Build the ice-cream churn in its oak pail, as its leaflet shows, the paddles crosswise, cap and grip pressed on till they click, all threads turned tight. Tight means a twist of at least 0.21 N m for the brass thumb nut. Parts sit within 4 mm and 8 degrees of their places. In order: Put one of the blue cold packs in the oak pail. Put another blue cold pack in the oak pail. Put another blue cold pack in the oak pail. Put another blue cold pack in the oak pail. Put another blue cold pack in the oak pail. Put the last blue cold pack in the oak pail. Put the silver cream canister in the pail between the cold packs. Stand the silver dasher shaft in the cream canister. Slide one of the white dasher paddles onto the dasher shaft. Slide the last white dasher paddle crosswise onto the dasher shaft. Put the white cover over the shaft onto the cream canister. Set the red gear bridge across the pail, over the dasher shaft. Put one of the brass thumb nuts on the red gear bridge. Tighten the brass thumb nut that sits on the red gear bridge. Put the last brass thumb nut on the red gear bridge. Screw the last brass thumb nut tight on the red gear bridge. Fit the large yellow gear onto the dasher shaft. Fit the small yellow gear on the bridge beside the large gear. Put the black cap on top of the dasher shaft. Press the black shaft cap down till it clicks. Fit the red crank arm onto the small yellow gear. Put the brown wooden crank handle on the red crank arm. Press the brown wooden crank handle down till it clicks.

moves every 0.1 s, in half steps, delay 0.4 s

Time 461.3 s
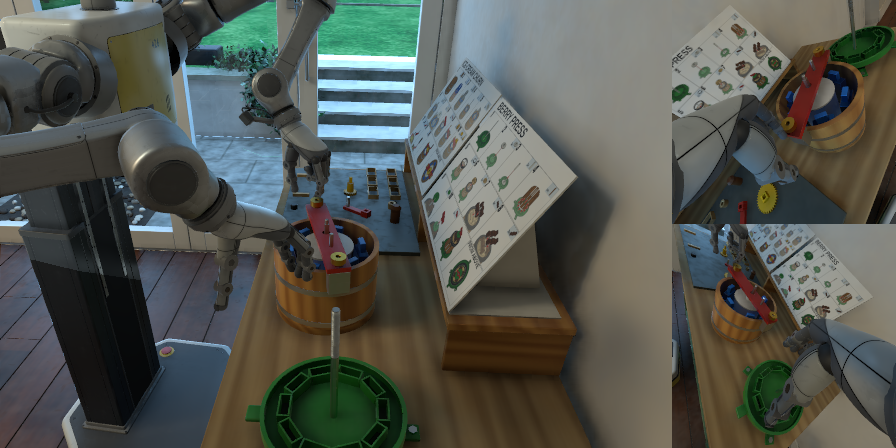C530 R481602383500600500578500563104t509490633i525612635m506613635r489613631e378551343 L492619489499600498416500554031t513484634i516421635m507453580r489457571e498506560

L469498485i502502500e499500466
L466500501i502504500
L471500517i502506500
L477500529i501508500e498496504
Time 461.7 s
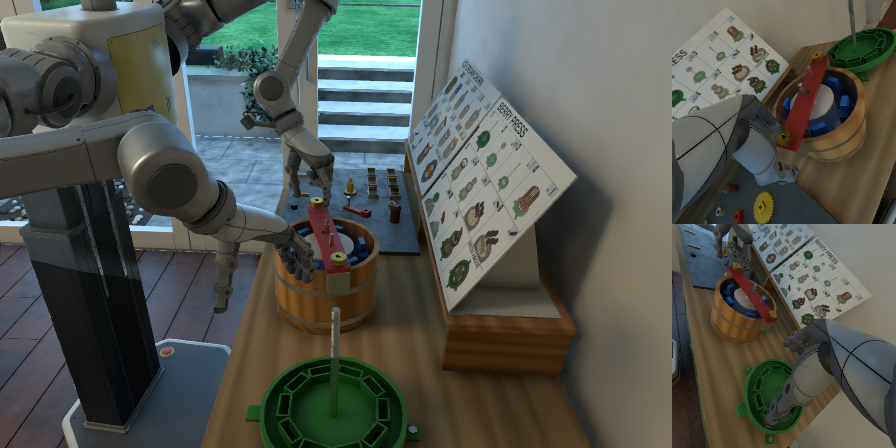C530 R480603382500600500578500563104t509490633i525612635m506613635r489613631e377552343 L492619482499600498416500554038t513484634i514408635m507453580r489457571e498506555

L481498531i500510500e483466477
L483496521i498510500e465436435
L491486514i497510499e449420420
L498472508i498503500e441416432
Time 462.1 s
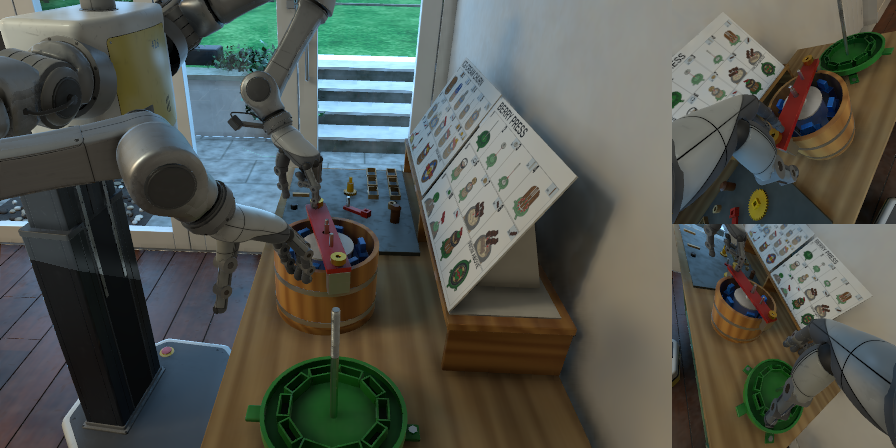C530 R480603382500600500578500563104t509490633i525612635m506613635r489613631e377551343 L486619482499600498416500555039t513484634i517407635m507453580r489457571e498507551

L514470499i499498500
L537482485i500496500e489482514
L557492478e514514539
L565496477e524526545
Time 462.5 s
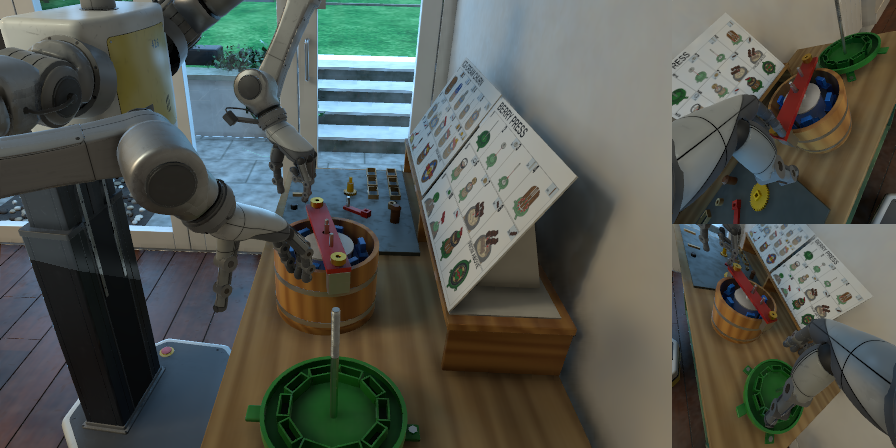C530 R480603383500600500578500563104t509490633i525612635m506613635r489613631e378551343 L483617485499600497416501555033t513484634i517418635m507453580r489457571e492496541

L551496482e521524535
L524496493e509514516
Le504506504
hold
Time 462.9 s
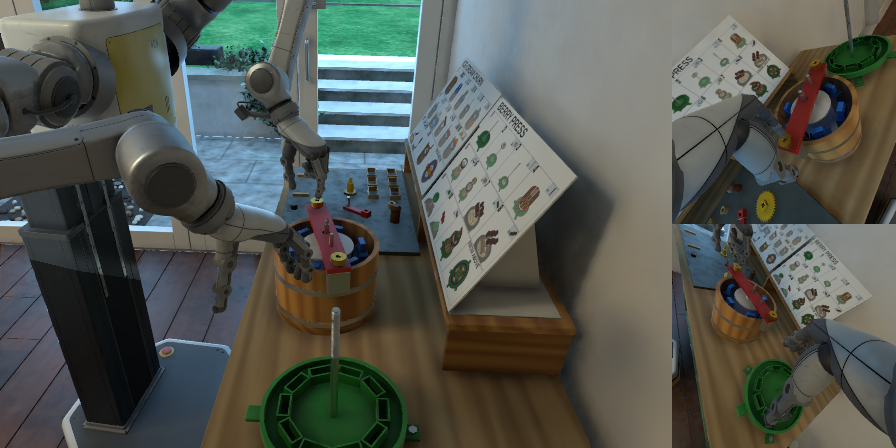C530 R480603383500600500578500563104t509490633i525612635m506613635r489613631e378551343 L492614482498600498416500554035t513484634i516414635m507453580r489457571e488490542

hold
L500504502500462498500t501497500i500503500e509520478
L498508500502430498500t501495500i500504500e520542461
L494516502504434498500i500505500e525552465
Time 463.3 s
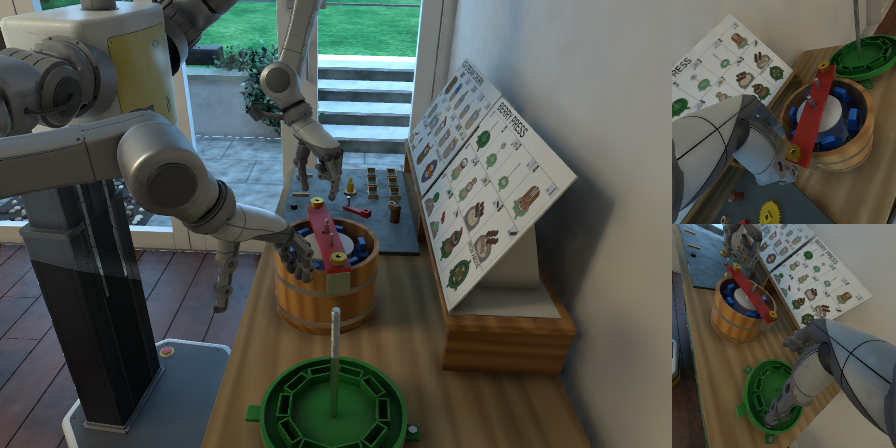C530 R480603383500600500578500563104t509490633i525612635m506613635r489613631e377551343 L497614480498600498416500554035t513484634i516414635m507453580r489457571e491493546

L494518502504458498500i500504500e523550477
L496522504502480498500t501498500i500504500e520546491
L498518504t501498500i500504500e518538501
L498512504t501497500i500504500e512524502
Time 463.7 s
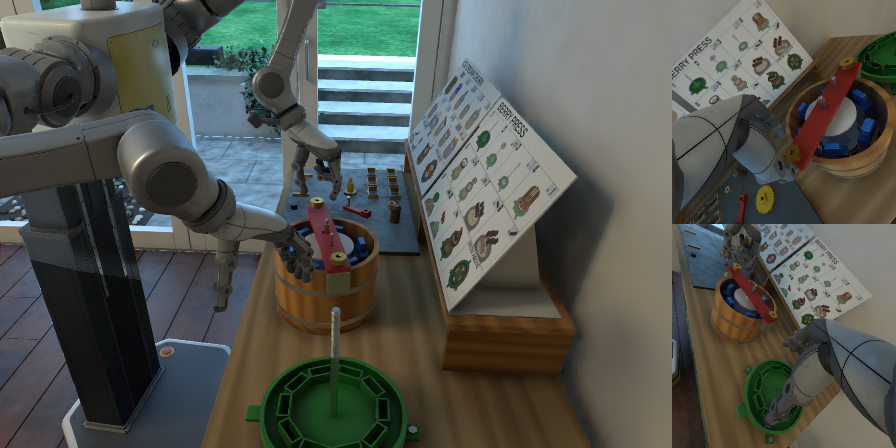C530 R480603383500600500578500563104t509490633i525612635m506613635r489613631e378551343 L497615480499600498404500527030t513481634i516417635m507453580r489457571e493497543

L498504502500500500500t501497500i500503500
Lt501496500i500504500
hold
Lt501497500i500503500
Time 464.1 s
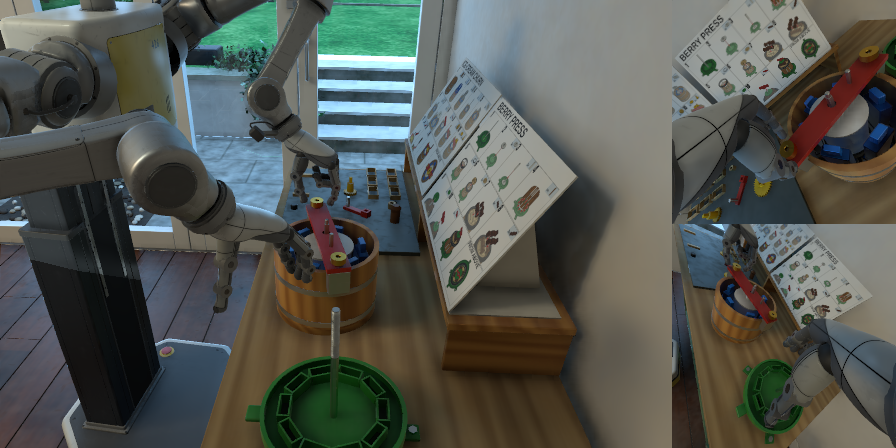C530 R480603383500600500578500563104t509490633i525612635m506613635r489613631e378551343 L497619480500600500401500514025t514478634i517422635m507453580r489457571e497506541

Lt501497500i500503500
Lt500497500i499503500
Lt500497500i499504500
Lt501497500i500504500
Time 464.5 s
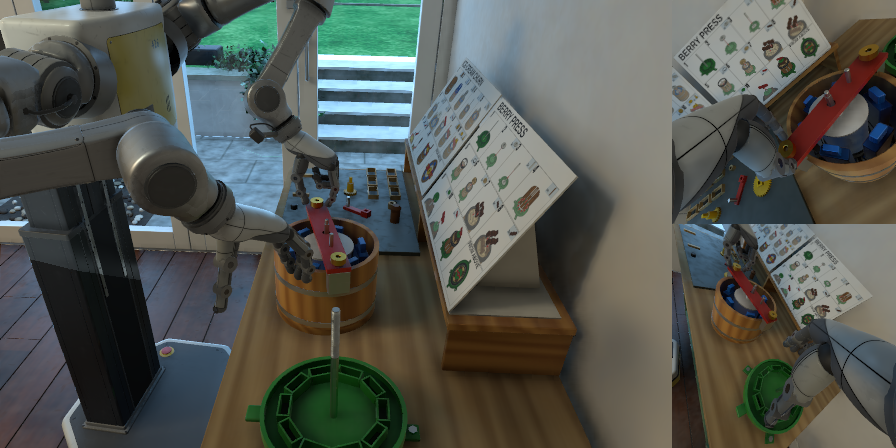C530 R480603383500600500578500563104t509490633i525612635m506613635r489613631e377551343 L497619480500600500401500514019t514474634i517426635m507453580r489457571e498507541

Lt500497500i500504500
Lt501496500i501504500
Lt500497499i500503499
Lt501490498i502510497m500500498r500500497
